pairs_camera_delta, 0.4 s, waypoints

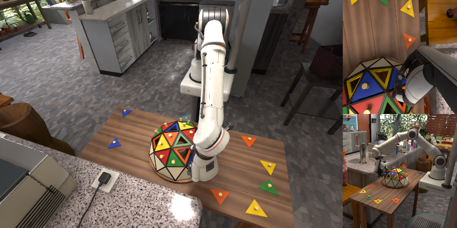R 104 195 754, -31 5 95, 38 92 8, 11, tips 24 43 155, 25 89 157, 9 62 100, -14 56 87, -31 57 77. Base. Camera 789, -4 -71 -70

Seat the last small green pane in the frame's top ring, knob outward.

position x=+37 y=+6 z=-39 rotation rx=-2.1 ry=+0.7 rz=-1.7 grip=+3 thumb thumb_x=+0 thumb_y=-1 thumb_z=-1 index index_x=-1 index_y=+1 index_z=-1 middle middle_x=-1 middle_y=+0 middle_z=+5 ring ring_x=+0 ring_y=+1 ring_z=+8 little little_x=+1 little_y=-2 little_z=+6 | base forward=+0 left=+0 turn_left=+0.0
